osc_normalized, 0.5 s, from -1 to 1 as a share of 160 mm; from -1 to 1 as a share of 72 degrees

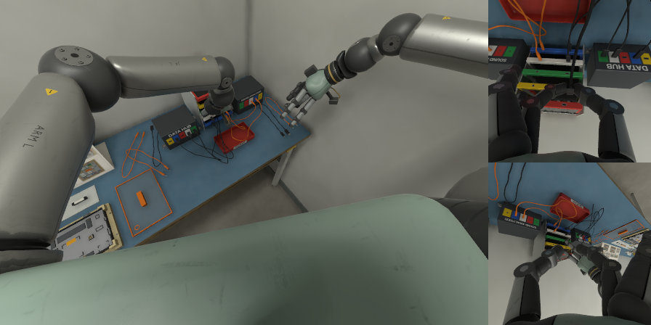R 576 -270 311, 28 55 -78, -89 45 0, 19, tips 0 -19 145, 23 103 129, 0 17 147, -23 102 129. L 693 11 202, 56 18 -81, -34 94 -3, 5, tips 0 14 143, 23 -78 145, 0 -9 143, -23 -78 145. Base. Camera 120 -17 756, 47 -9 -88, -19 -98 0

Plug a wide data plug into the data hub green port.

[-0.016, -0.082, 0.041, 0.003, 0.002, 0.014, 0.71, 0.000, 0.000, 0.000, 0.000, 0.000, 0.000, 0.000, 0.000, 0.000, 0.000, 0.000, 0.000, 0.173, -0.025, -0.360, 0.001, -0.001, 0.007, 1.00, 0.000, 0.000, 0.000, 0.000, 0.000, 0.000, 0.000, 0.000, 0.000, 0.000, 0.000, 0.000, 0.000, 0.000, 0.000]
